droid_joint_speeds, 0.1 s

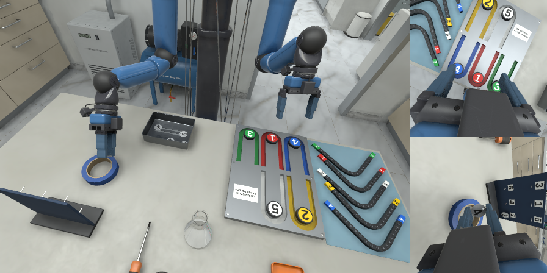R joints 32 -2 108 23 -65 -110, 536 -403 92, 74 -4 -67, 65 -22 73, 31. L joints 0 0 136 0 -110 0, 462 216 189, 44 0 -90, 0 -100 0, 94. Torso joints 735. Base. Camera 911 -146 624, -63 9 -77, 7 100 6

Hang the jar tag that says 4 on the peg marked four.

[-0.09, 0.29, -0.83, -0.03, 1.31, -0.08, 0.70, 0.00, 0.00, 0.00, 0.00, 0.00, 0.00, 0.00, 0.000, 0.000, 0.000, 0.00]
